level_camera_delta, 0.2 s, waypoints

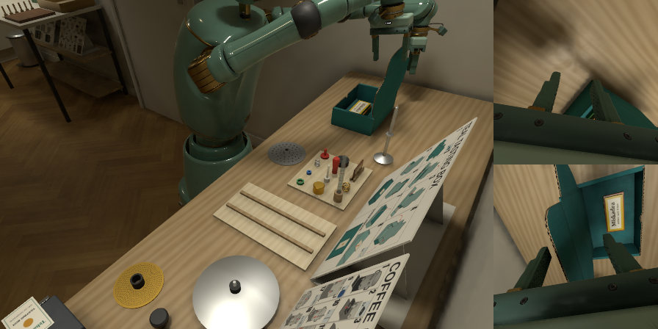R 430 409 1004, 14 98 -12, -77 18 61, 76. L 600 537 1186, 0 99 -17, -24 -17 -96, 44. Base. Camera 666, -4 63 77, 100 6 0

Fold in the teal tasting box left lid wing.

R500501500500499500500 L500500500 B500500500
